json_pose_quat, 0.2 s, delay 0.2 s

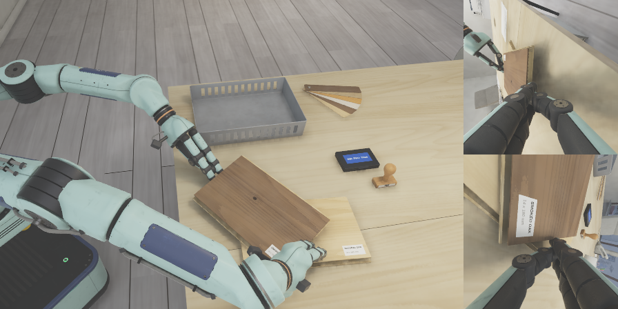R 395 -962 30, 73 -9 -68, 68 -7 73, 0, tips 0 24 171, 15 26 191, -15 29 191. L 485 -608 37, -7 -82 -57, 5 57 -82, 0, tips 0 -18 174, 15 -15 190, -15 -19 191. Camera -46 -1057 777, 59 41 -70, 57 -82 1
{"right": {"position": [0.395, -0.962, 0.030], "rotation": [0.302, 0.683, 0.611, 0.262], "gripper": 0.000, "thumb": [0.000, 0.024, 0.171], "index": [0.015, 0.026, 0.191], "middle": [-0.015, 0.029, 0.191]}, "left": {"position": [0.485, -0.608, 0.037], "rotation": [0.021, -0.039, -0.884, 0.465], "gripper": 0.000, "thumb": [0.000, -0.018, 0.174], "index": [0.015, -0.015, 0.190], "middle": [-0.015, -0.019, 0.191]}}

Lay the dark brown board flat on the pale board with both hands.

{"right": {"position": [0.406, -0.950, 0.014], "rotation": [0.295, 0.663, 0.629, 0.280], "thumb": [0.000, 0.043, 0.156], "index": [0.015, 0.013, 0.189], "middle": [-0.015, 0.020, 0.191]}, "left": {"position": [0.474, -0.619, 0.019], "rotation": [0.020, -0.037, -0.882, 0.468], "thumb": [0.000, -0.043, 0.152], "index": [0.015, -0.019, 0.191], "middle": [-0.015, -0.018, 0.190]}}
